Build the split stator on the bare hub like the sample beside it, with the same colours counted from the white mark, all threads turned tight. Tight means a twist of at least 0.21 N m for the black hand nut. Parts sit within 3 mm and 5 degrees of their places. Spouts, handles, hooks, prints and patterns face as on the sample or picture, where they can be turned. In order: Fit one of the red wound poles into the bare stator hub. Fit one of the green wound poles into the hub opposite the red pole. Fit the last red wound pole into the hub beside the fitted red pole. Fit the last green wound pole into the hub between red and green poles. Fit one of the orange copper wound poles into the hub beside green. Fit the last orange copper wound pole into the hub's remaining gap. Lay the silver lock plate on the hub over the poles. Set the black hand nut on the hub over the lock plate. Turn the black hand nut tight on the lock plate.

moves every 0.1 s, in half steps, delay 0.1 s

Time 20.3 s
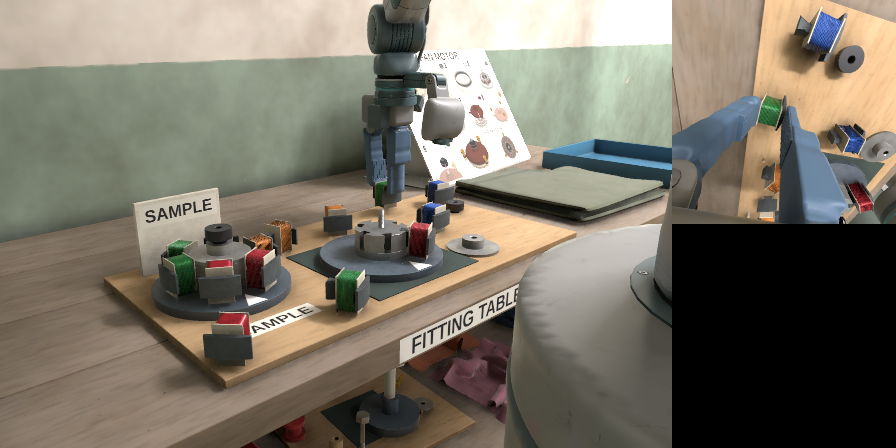C517 R522556480500600500557500418030e539444398

R483420469500542500500
R478434458500560500500
R472458449500576500500
R467478442500584500500
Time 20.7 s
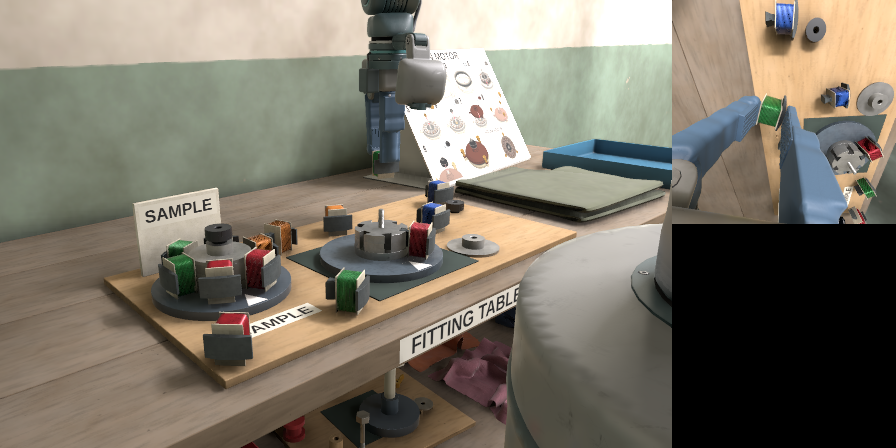C517 R518543472500600501520501402030e538431391

R466492440500588500500
R466494440500588500500
R468496439498590500500
R468496439498590500500
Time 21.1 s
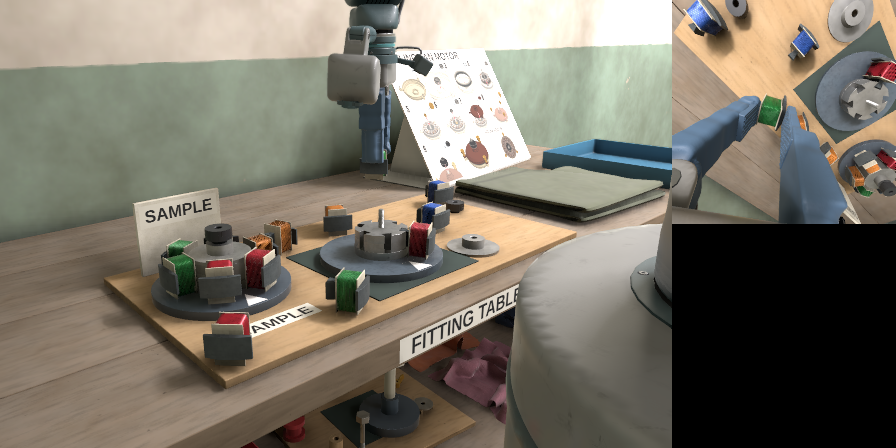C517 R511542460500600500456500410030e535424384

R468496439500588500500
R466496440500588500500
R466496440500590500500
R468496439500590500500
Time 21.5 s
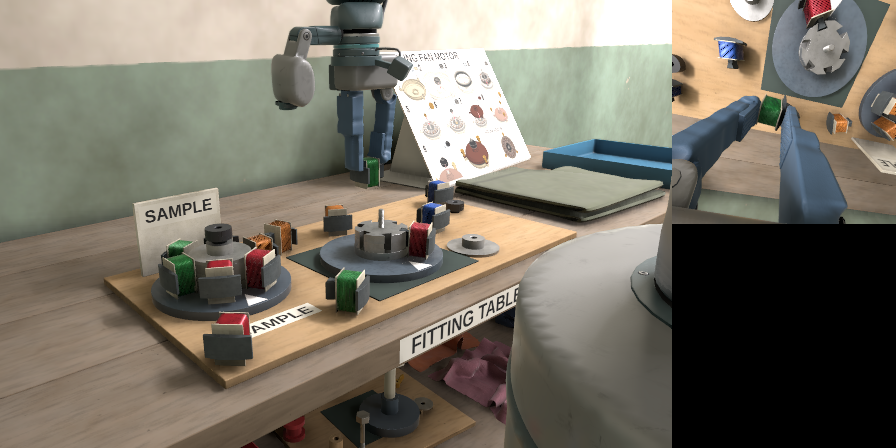C517 R504542448500600500411500455030e531418378

R469496441500588500500
R469496443500582500500
R473502453500572500500
R479510462500558500500
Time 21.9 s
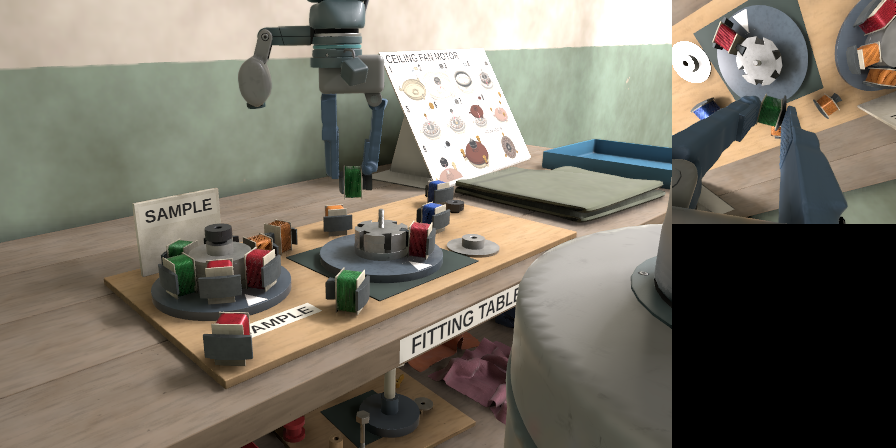C517 R497542437500600500401500513030e528414372

R488524472500540500500
R492532481500524500500
R496528491
R499518496500502500500
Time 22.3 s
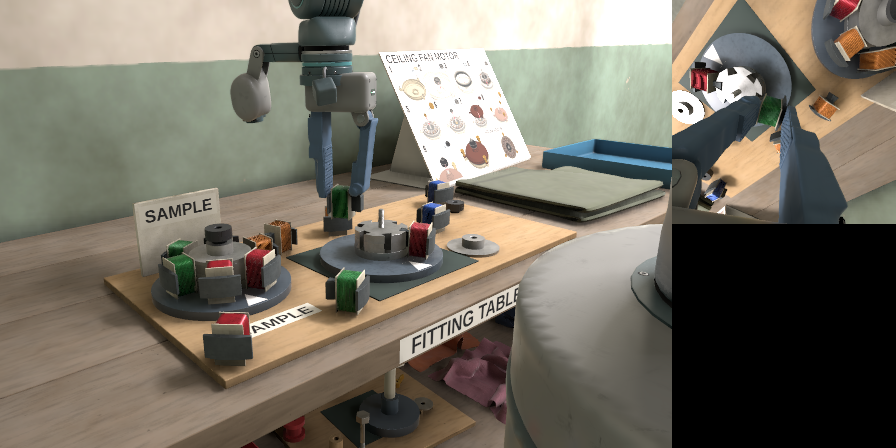C517 R495549433500600500406500533030e526416373

hold
R502500498
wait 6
R501498496
R501502496
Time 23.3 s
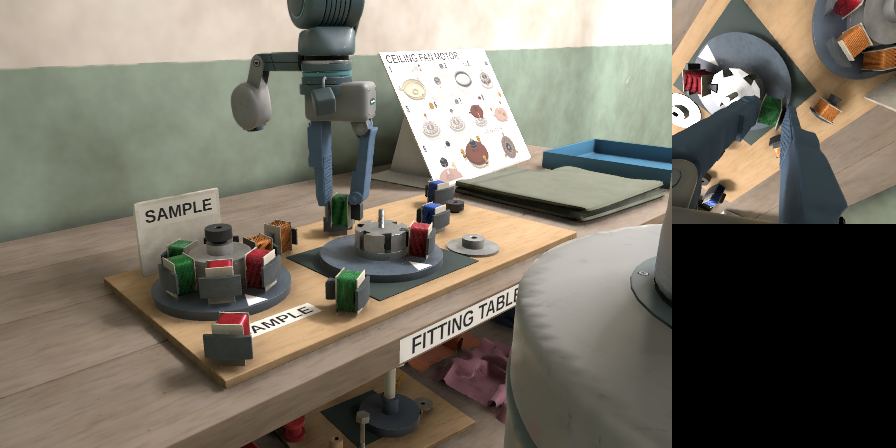C517 R495550433500600500406500533030e525416374

R499506496
R500508498
R500508498
R502506498
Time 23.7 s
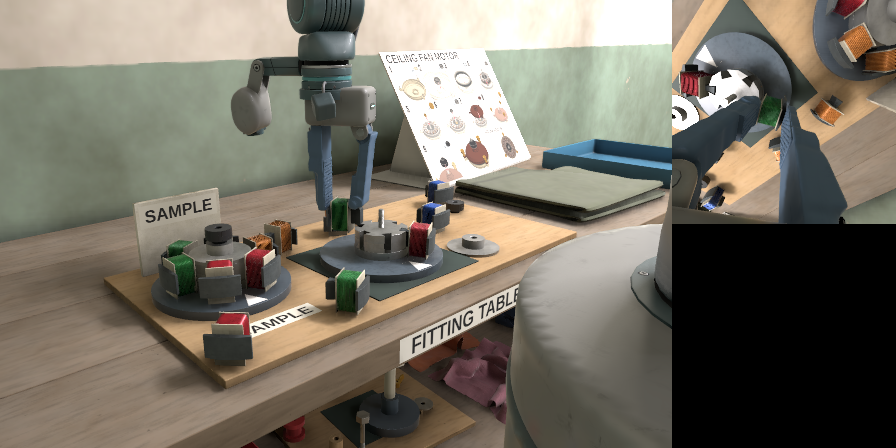C517 R495552432500600500406500533030e525417375

R502506498
R500508498502502502500
R500508498
R500506498500500500500
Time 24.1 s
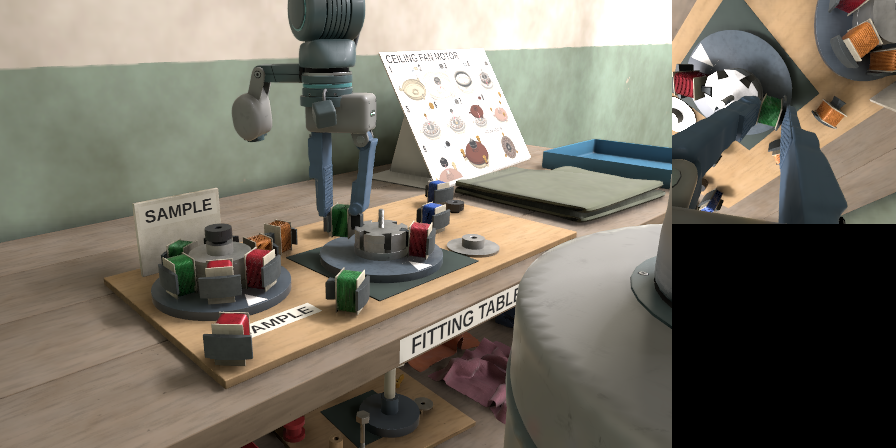C517 R495554432499600501406499534030e525418375

R500508498
R500508498
R500508498
R500506498
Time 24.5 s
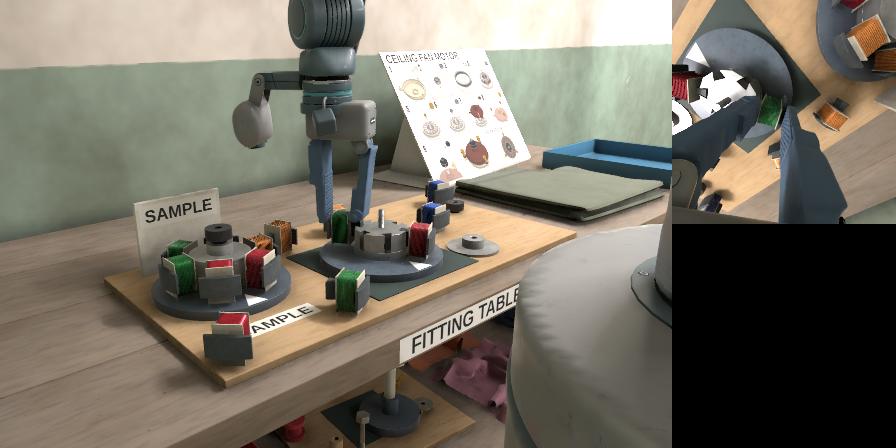C517 R495556432500600500406500534030e524420377

R500504498
hold
hold
R500498498
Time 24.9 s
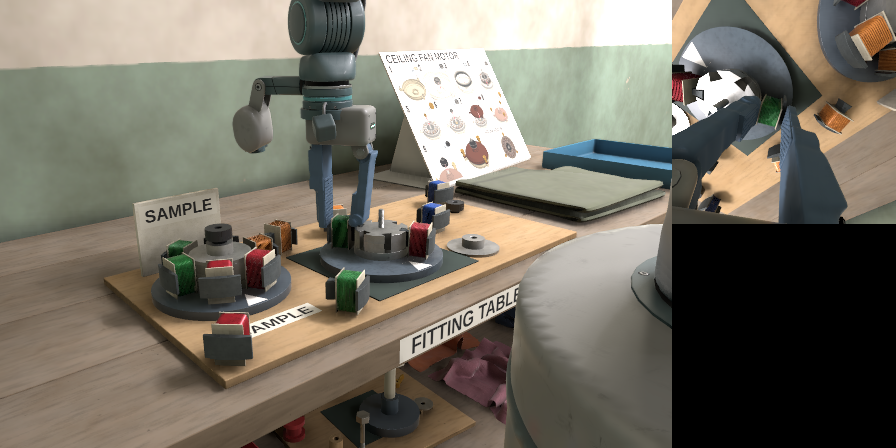C517 R495558432500600500406500534030e524420377

hold
R500498498500500502510
R498494498500500502506
R498494498500500500509
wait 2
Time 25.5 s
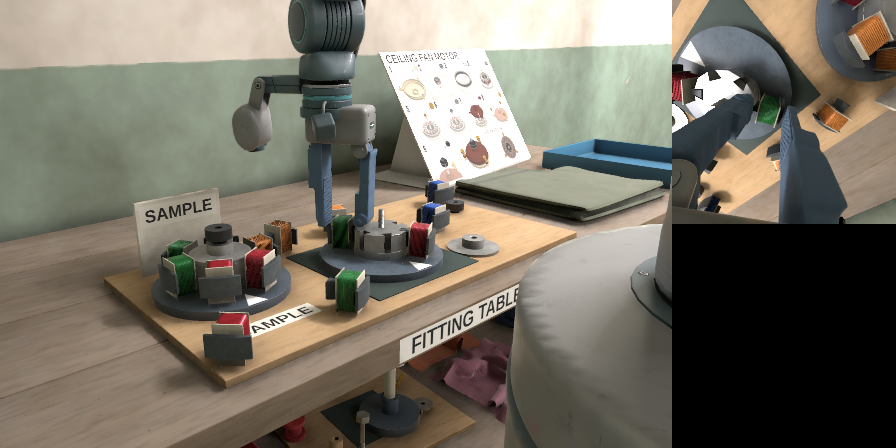C517 R495557433500600500406500534039e524420377

hold
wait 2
R500486498
R498472498
R497456495500496500500
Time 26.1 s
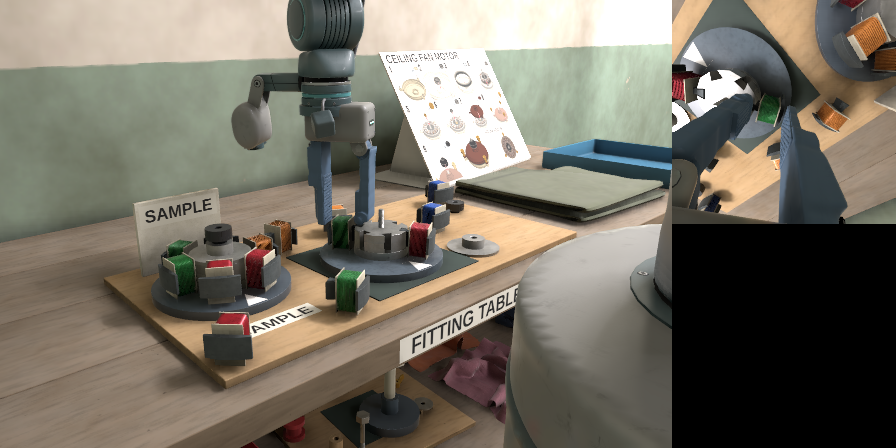C517 R495555433500600500406500534040e524419376

R495448485500490500500
R490456463500476500500
R483474440500460500500
R473488414500440500500
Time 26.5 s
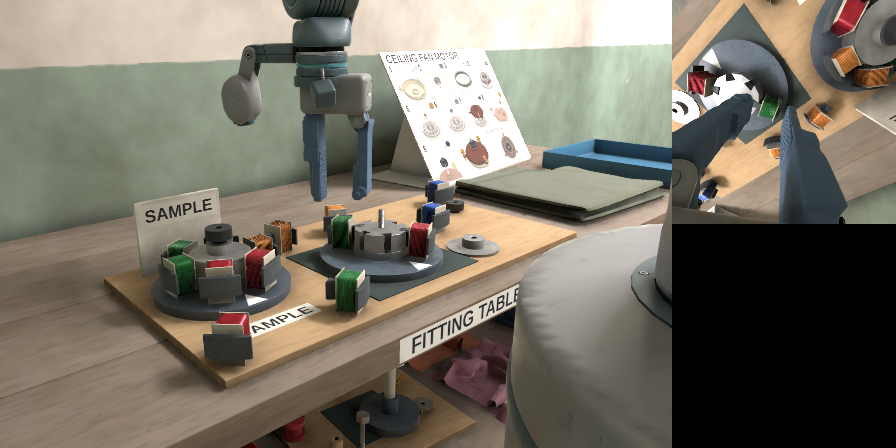C517 R493547426500600500402499517040e525412369

R466494395500426500500
R464496383498418500500
R465498381498416500500
R465498381498416500500
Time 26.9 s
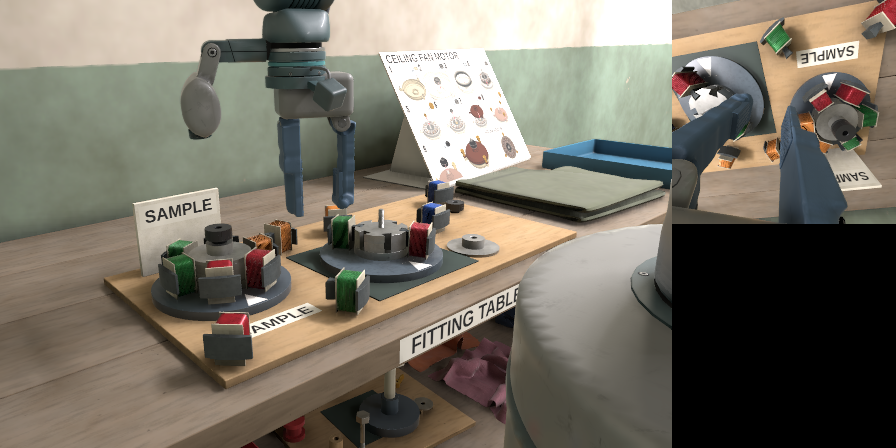C517 R485546403500600501408500461040e521405357

R465498381498416500500
R465498381498414500500
R465500381498416500500
R468508390498422500500
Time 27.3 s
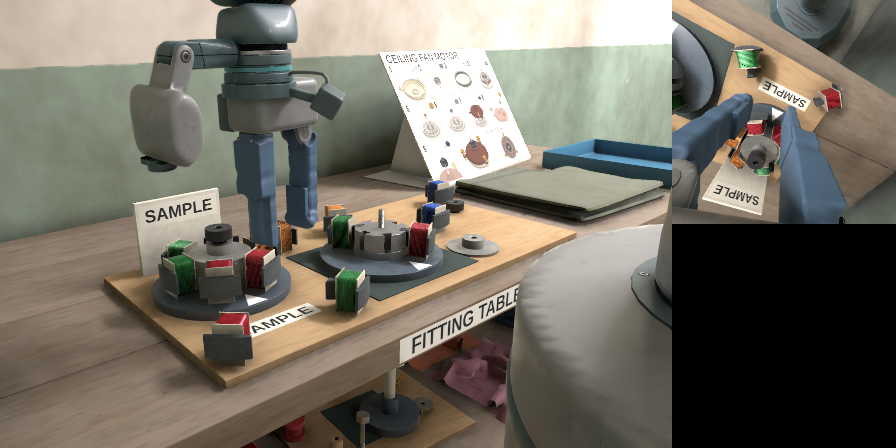C517 R478546377500600501449501414040e517401344

R471520406498432500500
R480534427498448500500
R486538448498462500500
R492530471498478500500
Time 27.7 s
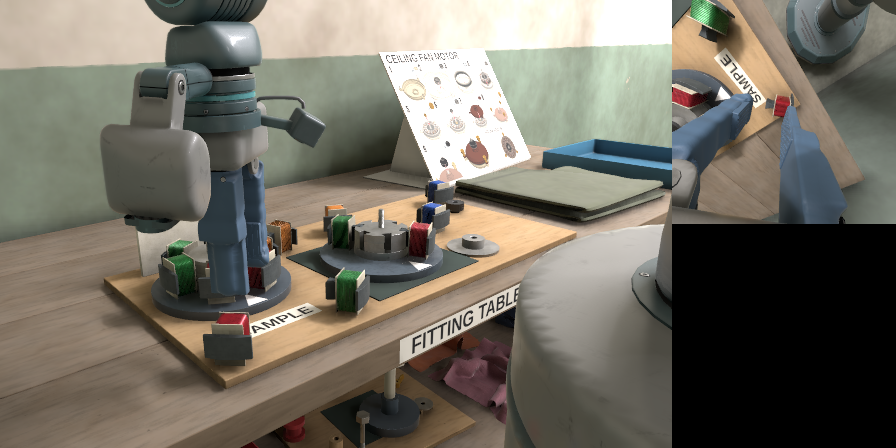C517 R473553361500600501487501401040e509403339

R497518486
R501508496
hold
hold
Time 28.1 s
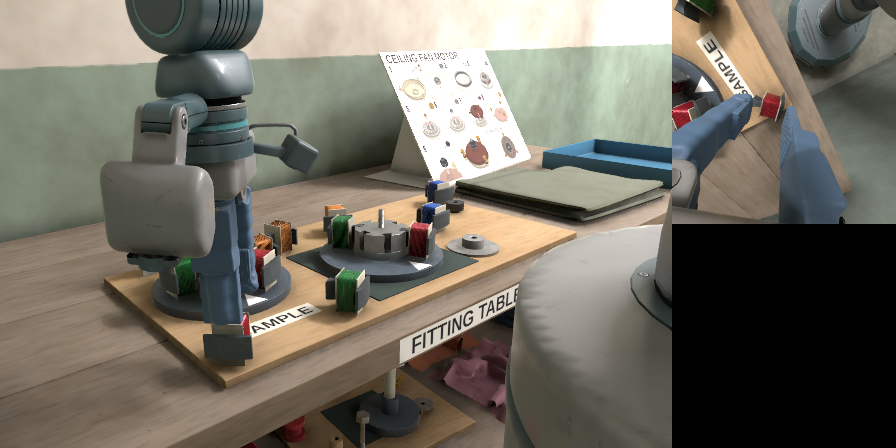C517 R472556359500600500491500400040e507404339

hold
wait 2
R504498501
hold
hold
